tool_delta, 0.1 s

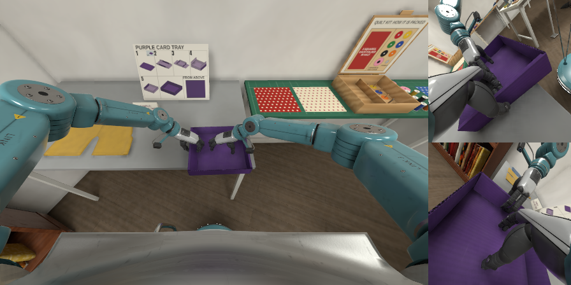R 39 584 363, -2 100 1, -98 -2 22, 85, tips 15 -3 125, 21 97 126, 5 96 125. L -101 574 361, 2 100 0, -100 2 -3, 28, tips 15 -27 123, 21 -71 125, 4 -71 124. Base. Head 0 55. Camera 600, 0 82 57, 100 0 0

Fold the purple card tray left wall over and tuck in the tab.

R502497509500501500485t501505500i500499500m499498500 L500502504492500500497t501498500i500501500m500502500 B500500500
